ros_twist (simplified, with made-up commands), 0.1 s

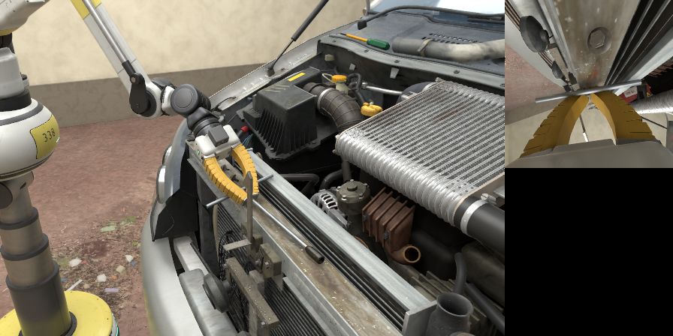R 745 -388 1044, 52 -61 -60, 84 52 19, 2. Camera 755 -1155 1480, -1 90 -43, 100 1 0

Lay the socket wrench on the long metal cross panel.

twist: {linear: {x: 0.000, y: 0.000, z: 0.000}, angular: {x: -0.07, y: -0.02, z: 0.00}}
gripper: {position: 0.012}
